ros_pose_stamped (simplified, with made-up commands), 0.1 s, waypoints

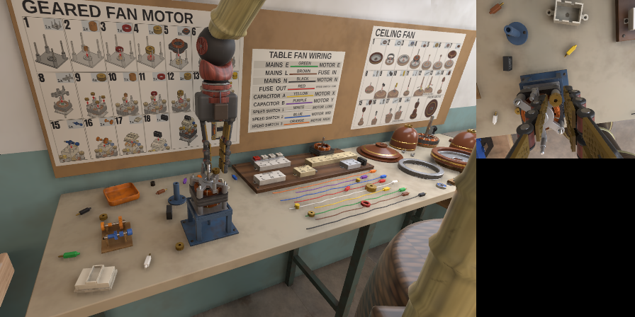R 435 419 172, 0 0 -100, 33 -94 0, 25. Camera -174 368 459, 91 -1 -41, 1 -100 4
pose: {position: {x: 0.4345, y: 0.4190, z: 0.1716}, orientation: {x: 0.986, y: 0.169, z: -0.003, w: 0.002}}
gripper: {position: 0.0245}

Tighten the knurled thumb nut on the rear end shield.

pose: {position: {x: 0.4344, y: 0.4189, z: 0.1710}, orientation: {x: 0.980, y: 0.197, z: -0.003, w: 0.001}}
gripper: {position: 0.0000}
